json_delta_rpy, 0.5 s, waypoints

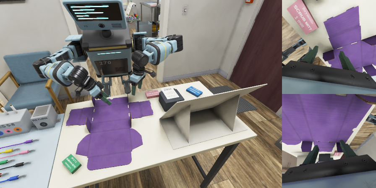R 572 -20 99, -6 51 -86, -95 -28 -10, 70. L 511 157 96, -3 -13 -99, 81 -58 5, 70. Base. Camera 1202 92 618, -77 10 -62, 15 99 -2

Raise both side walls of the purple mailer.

{"right": {"position": {"x": 3.1, "y": -102.3, "z": -2.2}, "rotation": {"roll": -11.5, "pitch": -8.3, "yaw": 30.4}}, "left": {"position": {"x": 61.6, "y": 49.5, "z": -7.5}, "rotation": {"roll": 2.5, "pitch": -3.5, "yaw": -33.9}}, "base": {"forward": 0.0, "left": -0.1, "turn_left": 0.0}}
